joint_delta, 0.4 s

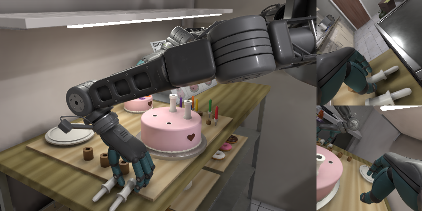R joints 64 58 -72 122 -131 41 -146, 534 -100 1017, 26 22 -94, 73 60 34, 50, tips 15 15 125, 21 79 126, 4 80 125, -12 80 122. L joints 89 26 -117 56 -72 107 -1, 552 304 893, -5 -2 -100, 90 -44 -4, 30, tips 15 -25 125, 21 -71 125, 4 -69 126, -12 -70 121. Torso joints 356. Base. Camera 467 855 1288, 3 -94 -34, -100 -3 0

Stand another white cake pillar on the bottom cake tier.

Rt500500500i500500500m500499500 L494498499496498494499486t500492500i500506500m500510500r500508500
